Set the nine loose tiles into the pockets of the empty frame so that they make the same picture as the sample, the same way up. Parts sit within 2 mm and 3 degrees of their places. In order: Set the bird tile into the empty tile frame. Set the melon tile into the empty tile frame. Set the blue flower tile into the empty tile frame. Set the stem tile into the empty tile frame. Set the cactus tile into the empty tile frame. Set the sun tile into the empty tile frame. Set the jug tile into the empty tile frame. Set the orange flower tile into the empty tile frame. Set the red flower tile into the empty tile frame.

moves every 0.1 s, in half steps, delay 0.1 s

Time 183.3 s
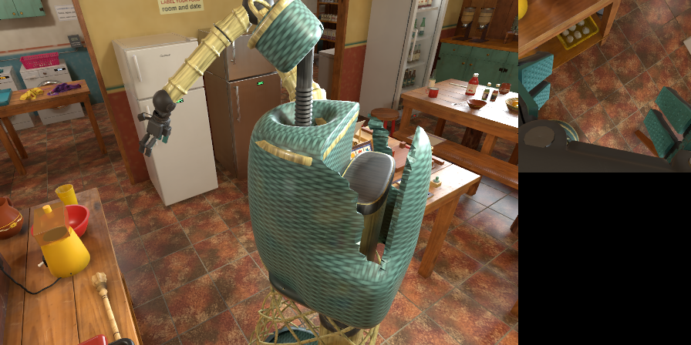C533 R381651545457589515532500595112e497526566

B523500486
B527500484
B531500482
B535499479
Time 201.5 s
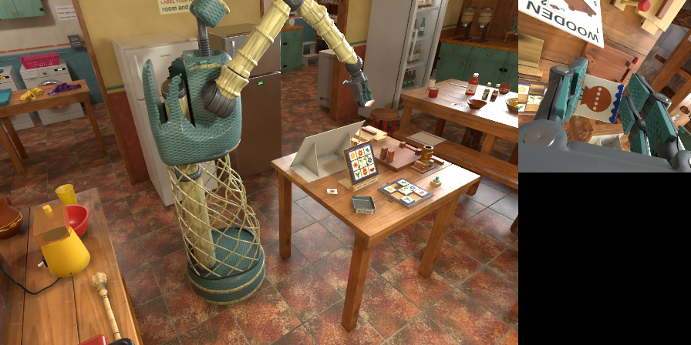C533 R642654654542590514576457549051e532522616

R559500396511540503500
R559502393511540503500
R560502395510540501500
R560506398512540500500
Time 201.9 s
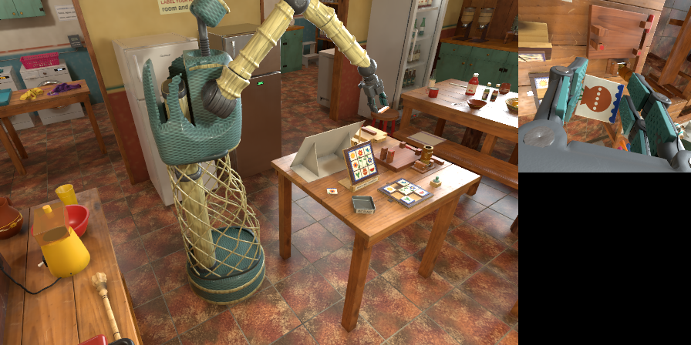C533 R653654634543590509586456525051e538526608

R557520402514542504500
R554538403516542505500
R550562413517540506500
R544578423518538508500
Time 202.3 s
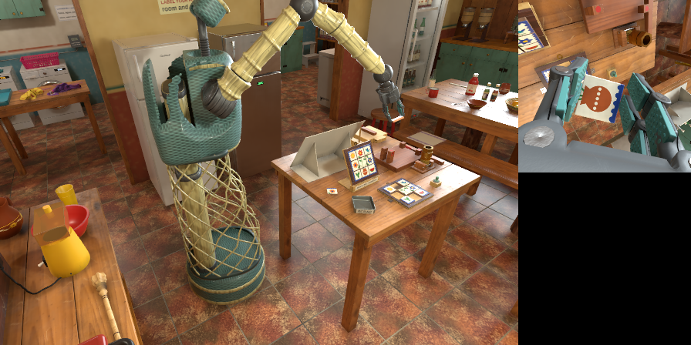C533 R665660612542590506590458492051e548535601

R536590434519536510500e560572448
R532596439522536511500e559578442
R531598441522536511500e557582445
R533598440522534511500e553586447
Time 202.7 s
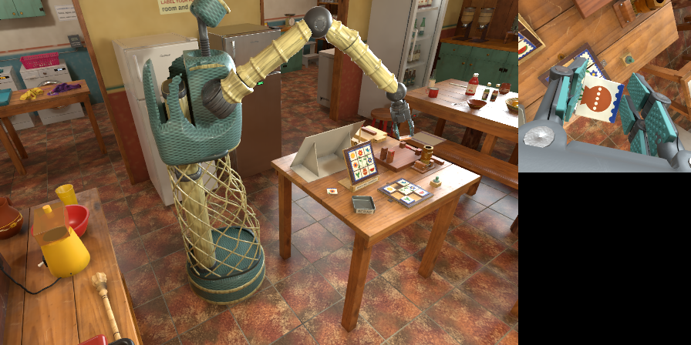C533 R673680598537593509587469461051e561551590

R534600442522534511500e549592448
R532600443522534511500
R531598441522534511500
R531596441521534509500
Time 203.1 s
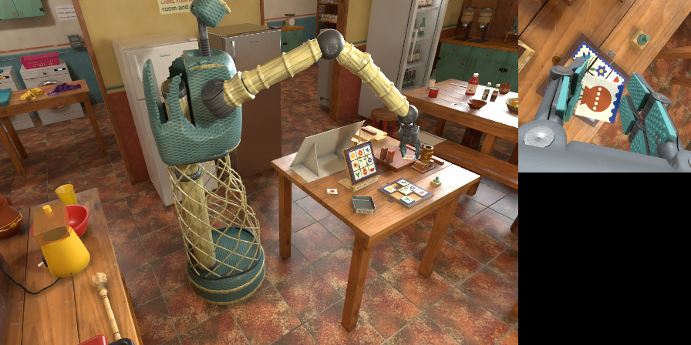C533 R680702585531594516576485436051e571573579

R532596443521534509500
R531596446521532509500
R526590453518528508500
R520580461515522506500
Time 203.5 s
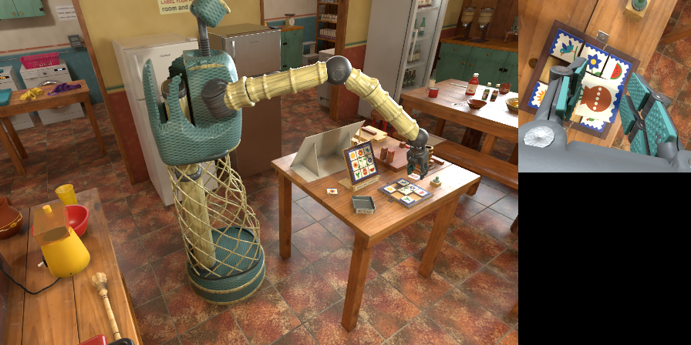C533 R687723572529593522558502419051e577597571

R512562480508514502500
R503544494
R501520502
hold
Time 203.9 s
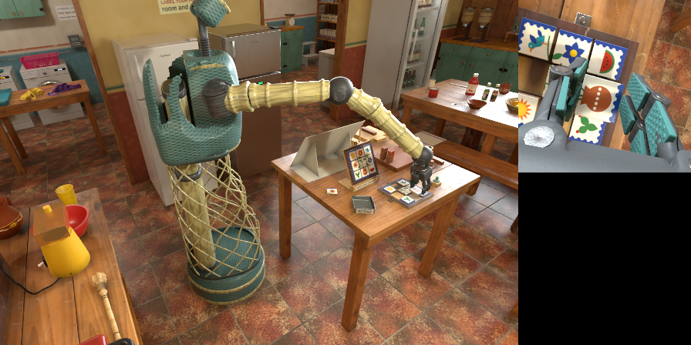C533 R689735568528593525551507414051e578609569

hold
hold
hold
hold
R497498504
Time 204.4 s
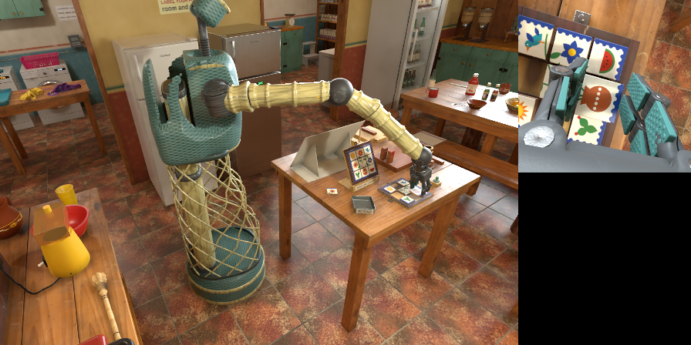C533 R689735568529592525551507414051e578609569

R498496505
hold
hold
hold
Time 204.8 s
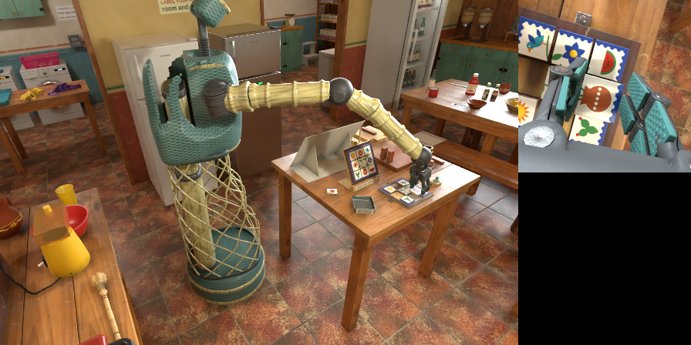C533 R689735569529592525551507414051e578609570

R498506501
R497514502
R495516503500502500500
R495516503
